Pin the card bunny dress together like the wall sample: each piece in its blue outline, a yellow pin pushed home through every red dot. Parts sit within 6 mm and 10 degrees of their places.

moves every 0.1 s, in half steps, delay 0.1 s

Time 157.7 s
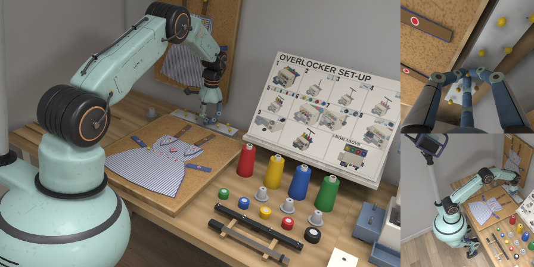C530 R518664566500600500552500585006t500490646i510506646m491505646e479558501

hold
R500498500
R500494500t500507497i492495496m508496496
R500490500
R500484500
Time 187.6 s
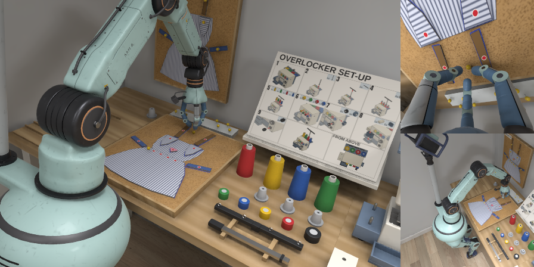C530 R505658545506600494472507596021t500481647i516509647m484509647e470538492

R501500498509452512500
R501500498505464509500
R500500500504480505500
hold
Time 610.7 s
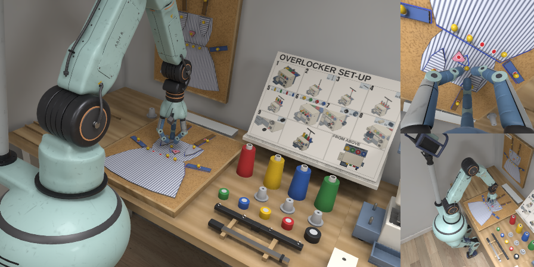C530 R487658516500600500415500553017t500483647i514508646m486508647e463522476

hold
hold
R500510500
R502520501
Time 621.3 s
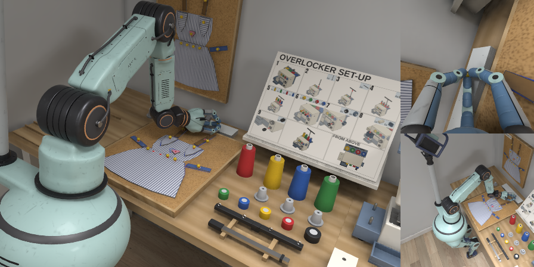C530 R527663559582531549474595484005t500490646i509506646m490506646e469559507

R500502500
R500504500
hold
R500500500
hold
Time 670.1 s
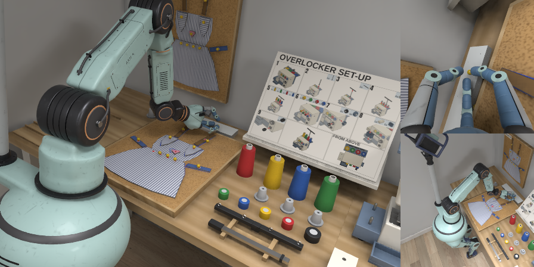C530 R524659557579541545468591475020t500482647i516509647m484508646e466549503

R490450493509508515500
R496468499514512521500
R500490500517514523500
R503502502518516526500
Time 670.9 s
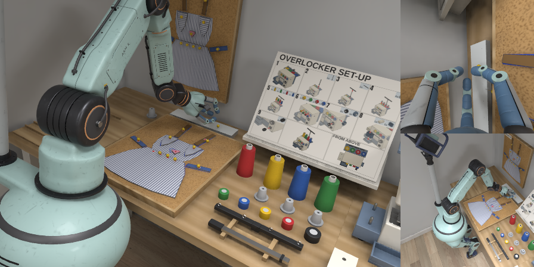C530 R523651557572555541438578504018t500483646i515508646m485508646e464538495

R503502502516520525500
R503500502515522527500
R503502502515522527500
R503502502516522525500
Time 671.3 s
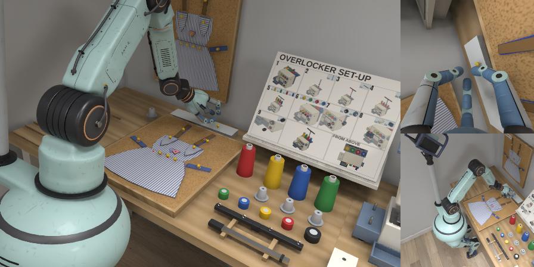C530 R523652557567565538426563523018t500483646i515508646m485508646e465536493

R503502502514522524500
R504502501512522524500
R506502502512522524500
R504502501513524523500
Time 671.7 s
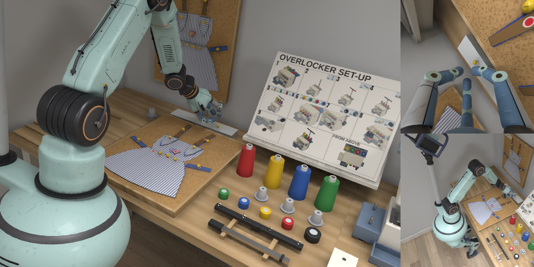C530 R524653557560572534421546542018t500483646i515508646m485508646e466535491

R503502502513526523500
R503502502510526523500
R503502502510526523500
R504504501510526523500
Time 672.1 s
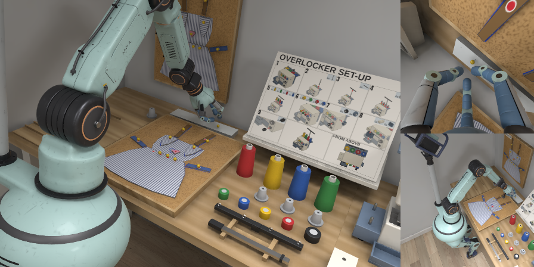C530 R525653557553579530425527560018t500483646i515508646m485508646e468535490

R504504501509526522500
R505502504509528522500
R503502502509528522500
R503504502509530522500
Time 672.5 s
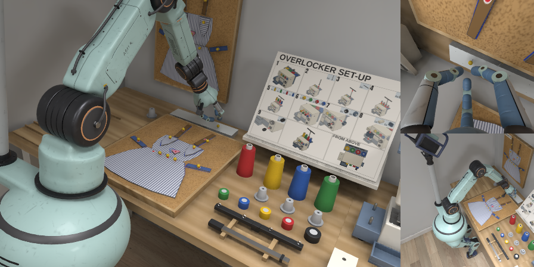C530 R526654558545586525436511576018t500483646i515508646m485508646e469536490

R503504502507530520500
R504504501505530519500
R504502501505530519500
R503502502505532519500
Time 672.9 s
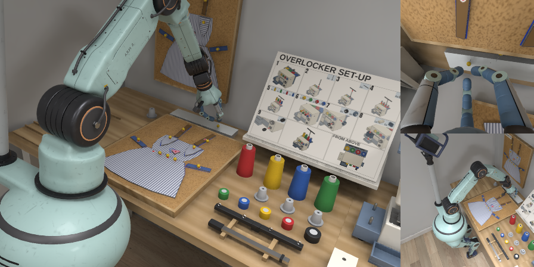C530 R526655558537591521454499589018t500483646i515508646m485508646e472538491

R503502502505532519500
R503504502504530518500
R503502502502530517500
R503502502501532518500
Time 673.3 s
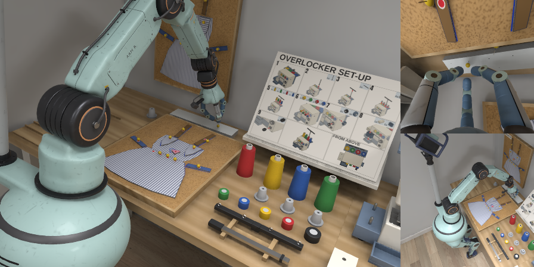C530 R527656559528595516477491597018t500483646i515508646m485508646e474541492

R503502502501532518500
R505504504501532516500
R505502504501532516500
R504504501498532516500
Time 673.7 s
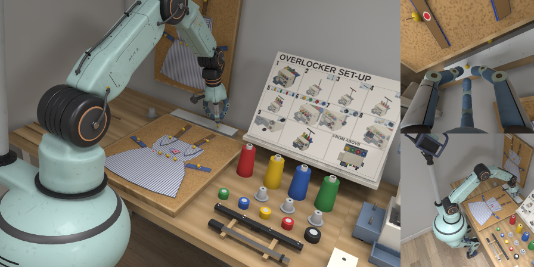C530 R527656559519598511503489599018t500483646i515508646m485508646e477545493

R506502502498532516500
R505504504496534515500
R505502504497534513500
R503504502497532513500
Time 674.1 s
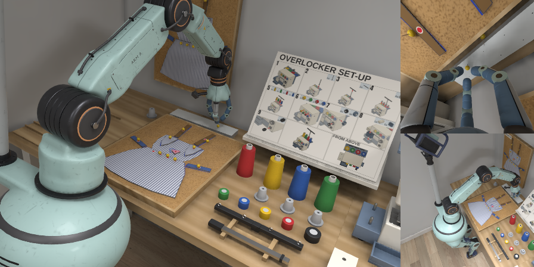C530 R528657559509599505529493596018t500483646i515508646m485508646e480550495

R504502501495530514500
R504504501494526511500
R503502502497522508500
hold
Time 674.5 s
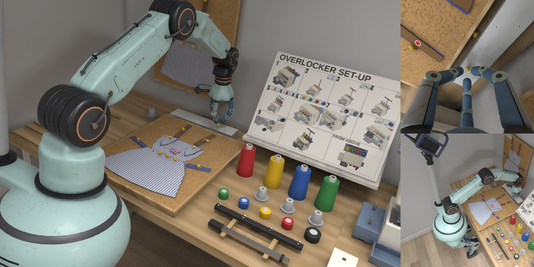C530 R529658560501600501549499587018t500483646i515508646m485508646e483555497

hold
R500500500500500500500
hold
hold
R502512501
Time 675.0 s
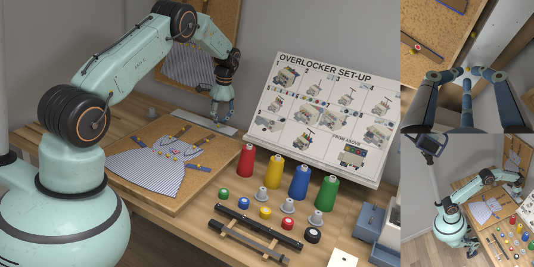C530 R529657560500600500552500586018t500483646i515508646m485508646e483555497

R502524501
R502528501
R502524501
R500514500
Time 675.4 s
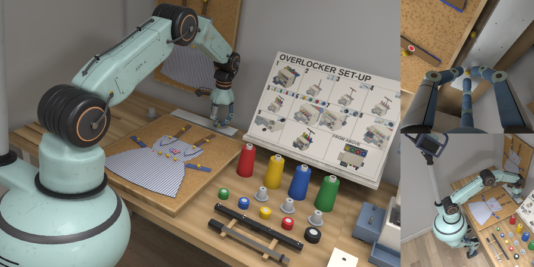C530 R529663560500600500552500586018t500483646i515508646m485508646e484559498

hold
R500500500
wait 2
Rt500505500i496498500m504498500
hold
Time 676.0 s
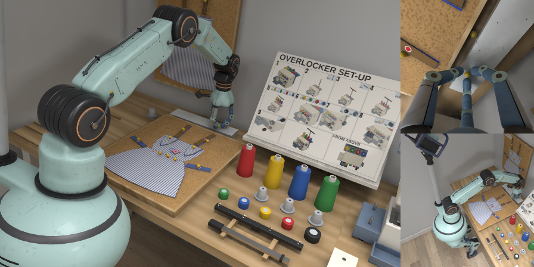C530 R529663560500600500552500586017t500484647i514508646m485508646e484559498

Rt500505500i496498500m504498500
Rt500505500i496498500m504498500
Rt500505500i496498500m504498500
Rt500501500i496497500m504498500
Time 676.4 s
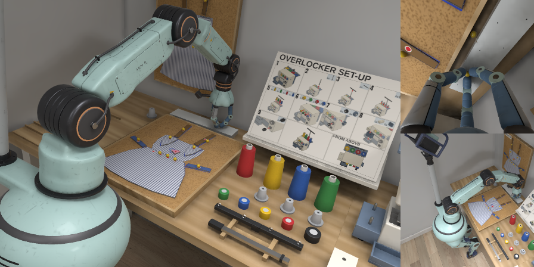C530 R529663560500600500552500586007t500490647i510506647m489506647e484559498

Rt500502498i496498497m504498497
Rt500506496i492495495m508496495
Ri493496495m507496495
hold
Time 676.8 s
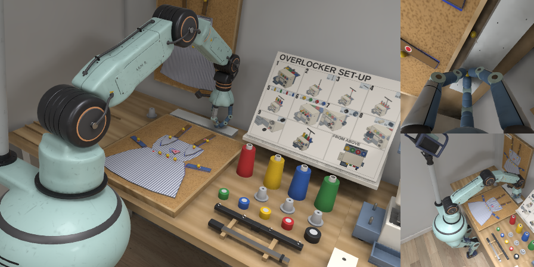C530 R529663560500600500552500586005t500490646i510505646m490505646e484559498

Rt500505498
Ri493497496
hold
hold
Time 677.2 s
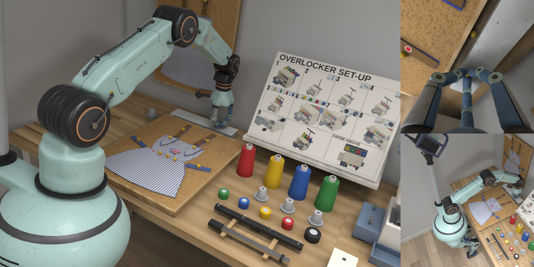C530 R529663560500600500552500586005t500490646i510505646m490505646e484559498

R500498500
R500494500
R500486500
R500482500
R500478500
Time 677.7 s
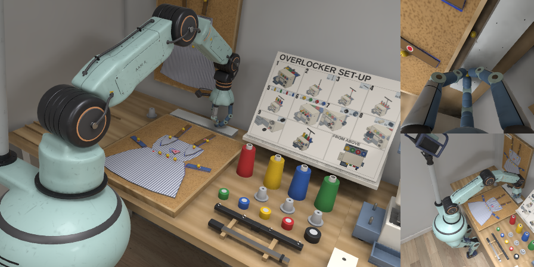C530 R529661560500600500552500586005t500490646i510505646m490505646e484557498

R500474500
R500480500
R500490500
hold
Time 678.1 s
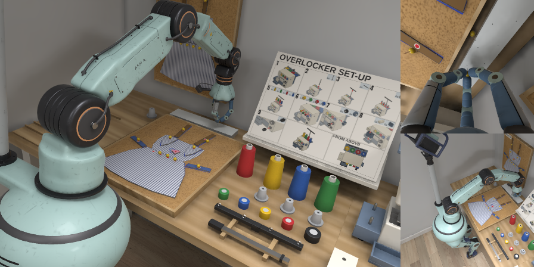C530 R529657560500600500552500586005t500490646i510505646m490505646e483555497

hold
hold
R485488486
R468476470
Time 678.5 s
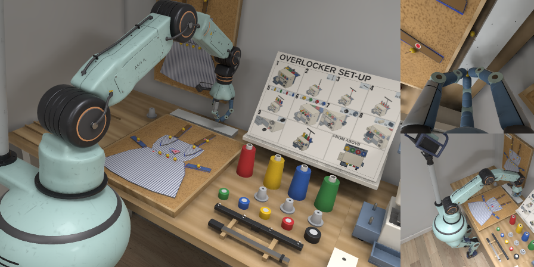C530 R528656559500600500552500586005t500490646i509505646m490505646e482553496

R447480451
R430494436
R424498431500500497500
R424500429
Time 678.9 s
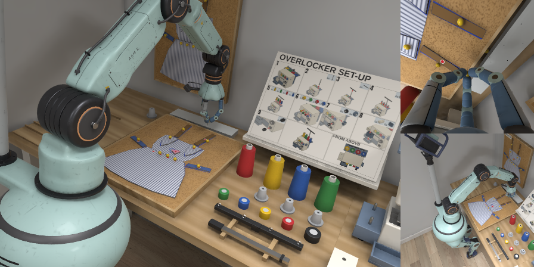C530 R514653546502600501552498586005t500490646i509505646m490505646e475538489

R422500427501500498500
R421500429
R423500430500500500500
R424502431498500499500
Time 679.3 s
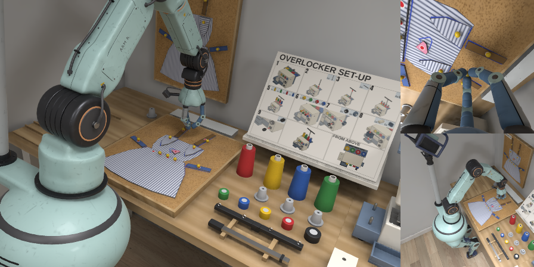C530 R497653531503600502551496586005t500490646i509505646m490505646e466526480

R424502429500500497500
R422500427
R424500429500502500500
R427500434500500500500
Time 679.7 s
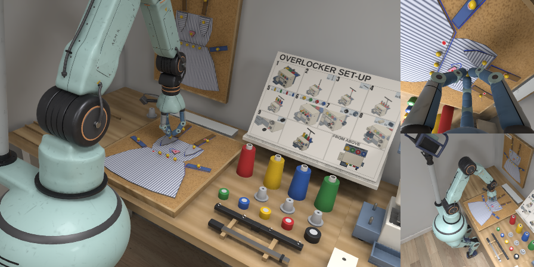C530 R481654515505600503552495585005t500490646i509505646m490505646e457517472

R442500448500500500500
R461500462
R481502483500500500500
R494502495
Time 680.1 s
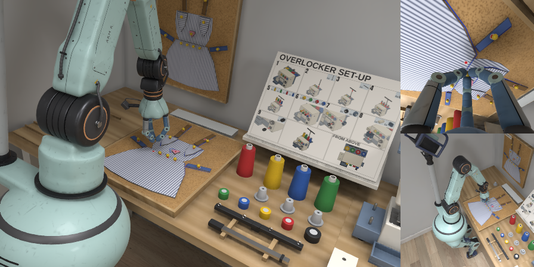C530 R471654507505600504552494585005t500490646i509505646m490505646e453514467

hold
hold
R502510501
R502518501498500499500
R502520501
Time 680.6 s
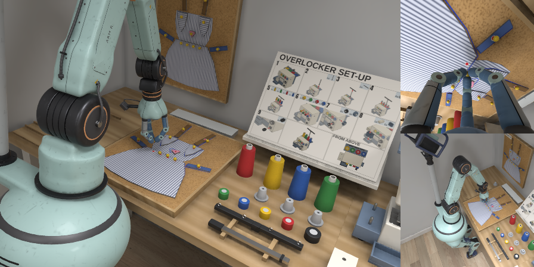C530 R471655507505600503552494585005t500490646i509505646m490505646e454515469

R500516500
R500510500
R500506500
hold
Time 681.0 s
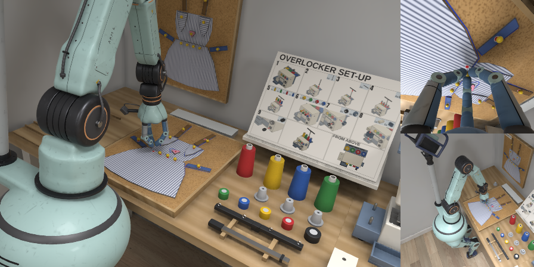C530 R472658507506600503552495585005t500490646i509505646m490505646e455517471

hold
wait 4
R500502500
hold
hold
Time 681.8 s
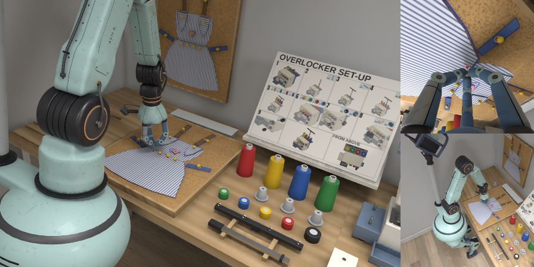C530 R471659507506600503552495585005t500490646i509505646m490505646e455517472

R500502500
hold
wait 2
R500502500
hold
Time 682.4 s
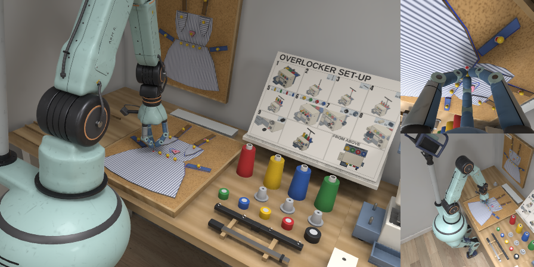C530 R471659507506600503552495585005t500490646i509505646m490505646e455517472

R500500500
hold
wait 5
Rt500512494i485493491m514492492
Rt500520487i474487481m524486482
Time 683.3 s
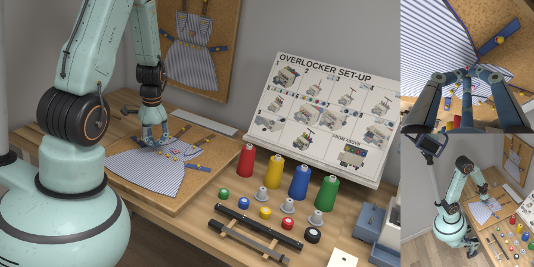C530 R471659507506600503552495585005t500490646i509505646m490505646e455517472

Rt500526481i468483472m531482473
Rt500525482i469482472
Rt500523483
Rt500520486i472483474
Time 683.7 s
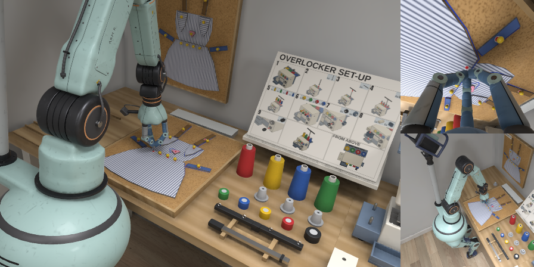C530 R472659507506600503552495585000t500496643i506504644m493503645e455517472

hold
Rt500518487i474484477m527486477
R500504500t500514491i479487483m522488483
R500506500499500502500t500511493i482489486m519490486
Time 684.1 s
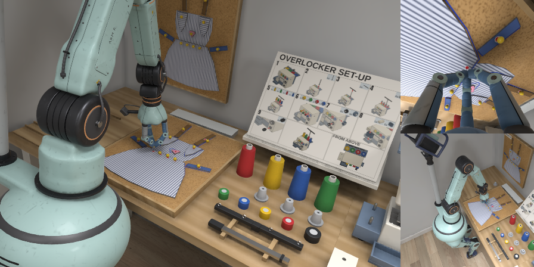C530 R471659507506600503552495585000t500496643i506504644m492503645e455517472

R500508500t500509495i485491489m516492489
R500510500t500507496i487492491m513493491
R501510498499500502500t500506497i489492492m512494492
R501514498t500504498i490493494m510495494
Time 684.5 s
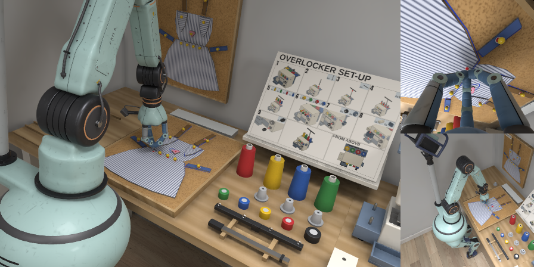C530 R471660507505600502552495586000t500496643i506504644m493503644e456518473

R501518498t500501500i495496497m505498498
R504522498499500502500t500499501i497498498m503499499
R505522496
R503510500500500503500t500501500i496498498
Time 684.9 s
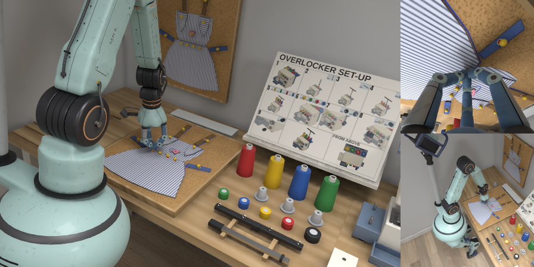C530 R471663507504600501552497586000t500494644i507504645m494503644e457519475

R500510500
R501512498
hold
hold
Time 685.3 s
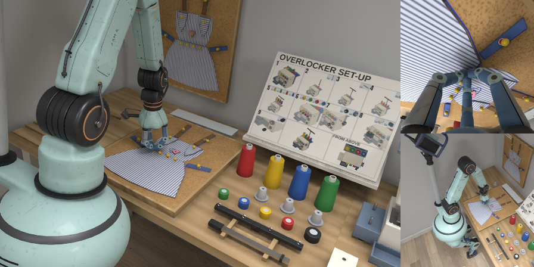C530 R471663507503600502552497586000t500494644i507504645m493504644e457519475

R500502500t500501500i497498499
R503494500i499499500m501499500
R513484503500506500500t500499500i501501500m499500500
R528476504500514500500t500492500i506504500m494503500
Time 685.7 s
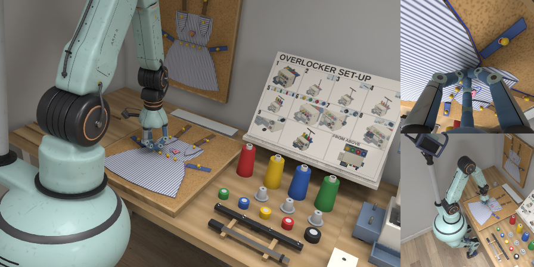C530 R473661507503600502553497585000t500493645i507504645m492504645e457518474

R544482506500534503500t500486501i511507501m490506501
R554494509499554504500t500487501i511506501m490506501
R558500510498564503500t500491501
R554502509499564502500t500496501i504502501
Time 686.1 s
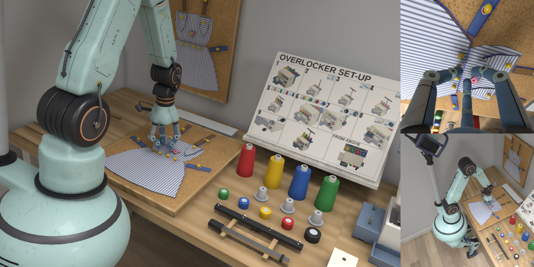C530 R483659508501600500580499561024t500480646i517510646m482510646e462519473

R544504506499552502500
R530502503500534500500i501501501
R516502502500518500500
hold
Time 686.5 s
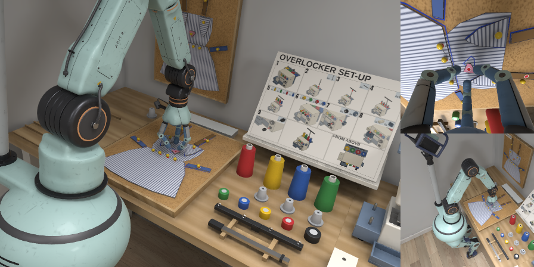C530 R490659509500600500593500536028t500478647i519511647m481511646e465521474

R500500500
hold
hold
R500508500t500501500i499499500
R500516503t500504499i495497498m504498499
